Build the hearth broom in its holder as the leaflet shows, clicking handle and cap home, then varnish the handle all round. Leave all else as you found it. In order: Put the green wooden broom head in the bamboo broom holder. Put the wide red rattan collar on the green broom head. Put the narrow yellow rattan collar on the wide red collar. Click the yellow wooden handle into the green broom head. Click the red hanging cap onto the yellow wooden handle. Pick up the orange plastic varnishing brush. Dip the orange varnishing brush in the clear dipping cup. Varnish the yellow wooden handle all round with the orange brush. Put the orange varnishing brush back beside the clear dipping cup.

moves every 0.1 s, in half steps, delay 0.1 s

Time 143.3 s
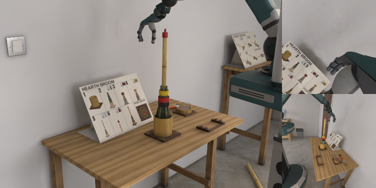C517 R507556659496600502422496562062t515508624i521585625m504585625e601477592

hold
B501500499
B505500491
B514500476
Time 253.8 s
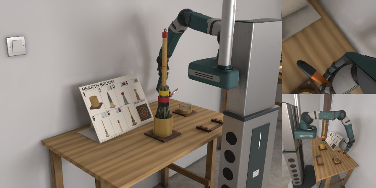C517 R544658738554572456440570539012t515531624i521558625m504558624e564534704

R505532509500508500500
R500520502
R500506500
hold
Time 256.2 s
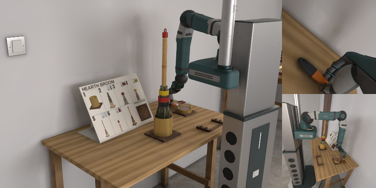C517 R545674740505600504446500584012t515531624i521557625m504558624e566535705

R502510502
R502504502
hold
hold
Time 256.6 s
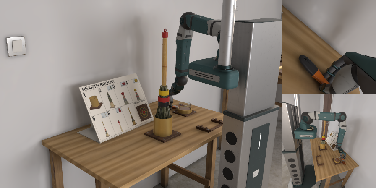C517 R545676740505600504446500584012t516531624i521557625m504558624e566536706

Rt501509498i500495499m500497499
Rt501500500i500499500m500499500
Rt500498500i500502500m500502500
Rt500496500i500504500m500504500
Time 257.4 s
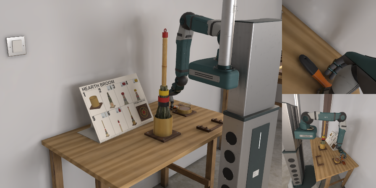C517 R545676740505600504446500584042t516517625i522574625m504573625e566536706

Ri499502500
Rt500502500
Ri500498500
Rm501500500
R500498500
R500496500
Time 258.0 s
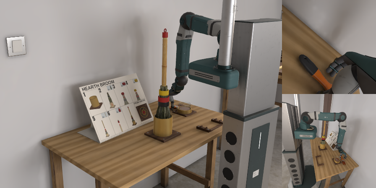C517 R545676740505600504446500584050t515514624i521580625m504579626e566536706

R500488500
R500474500
R500452498
R501432494
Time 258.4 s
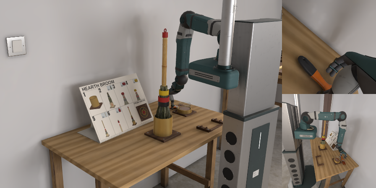C517 R545673740505600504446500584050t515514624i521580625m504579626e566533705

R508420481498502500500
R519418459
R529418442498502500500
R534420435498502500500
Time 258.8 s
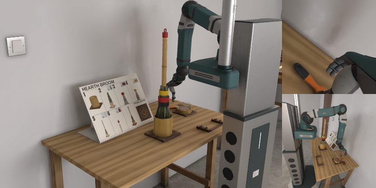C517 R546658736505600503447500585050t515514624i521580625m504579626e568518701

R538424437498504502500
R539428439
R533436445498504500500
R529446454
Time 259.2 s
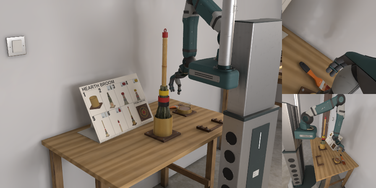C517 R555640722504600503449499586050t515514624i521580625m504579626e574498692

R522456463498502500500
R517464472
R510476483
R505490491500500500500
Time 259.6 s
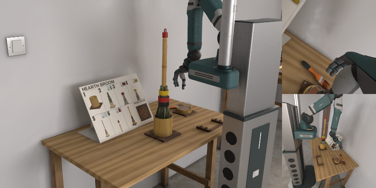C517 R559632715503600502450500587050t515514624i521580625m504579626e577492687

hold
hold
hold
hold
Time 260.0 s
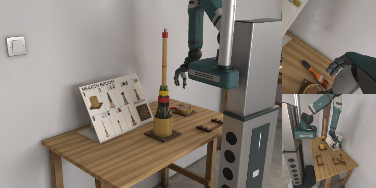C517 R559631714503600502450500587050t515514624i521580625m504579626e577490686

hold
hold
hold
hold
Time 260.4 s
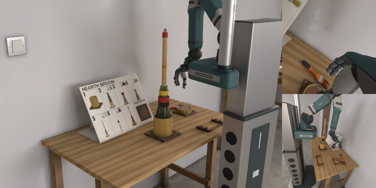C517 R559631714503600502450500587050t515514624i521580625m504579626e577490686

hold
hold
hold
hold
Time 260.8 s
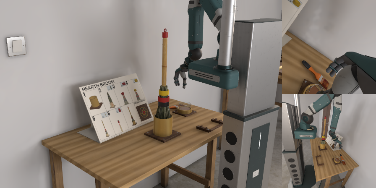C517 R559631714503600502450500587050t515514624i521580625m504579626e577490686

done
